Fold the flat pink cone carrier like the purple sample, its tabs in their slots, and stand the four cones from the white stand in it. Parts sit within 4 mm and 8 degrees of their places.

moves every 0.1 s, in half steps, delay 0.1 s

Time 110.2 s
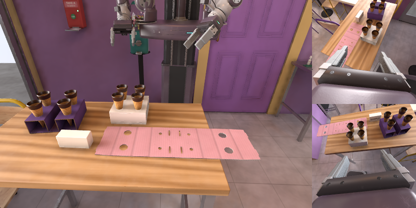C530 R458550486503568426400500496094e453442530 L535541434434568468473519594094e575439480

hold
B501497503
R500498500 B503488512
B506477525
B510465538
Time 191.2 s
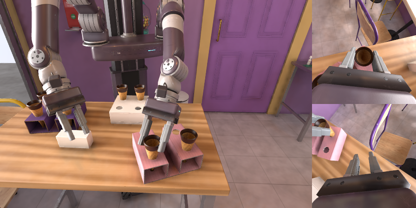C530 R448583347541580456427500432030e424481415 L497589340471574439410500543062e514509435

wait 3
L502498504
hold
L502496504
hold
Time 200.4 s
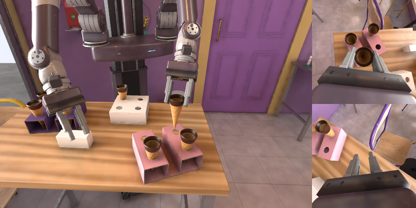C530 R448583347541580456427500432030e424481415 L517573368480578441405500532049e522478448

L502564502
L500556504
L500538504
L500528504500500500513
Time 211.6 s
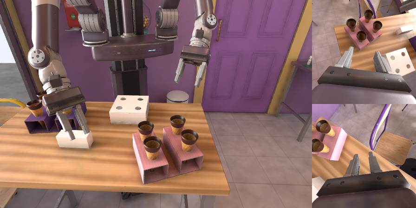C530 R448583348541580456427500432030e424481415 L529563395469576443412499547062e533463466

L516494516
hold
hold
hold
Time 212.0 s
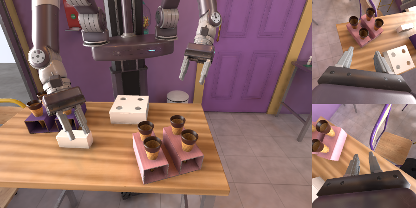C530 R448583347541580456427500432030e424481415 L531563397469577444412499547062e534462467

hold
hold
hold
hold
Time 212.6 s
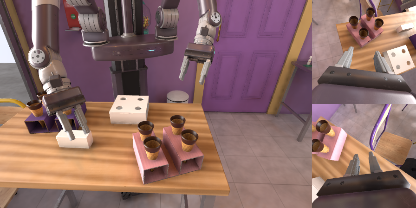C530 R448583348541580456427500432030e424481415 L531563397469577444412499547062e534462467

done
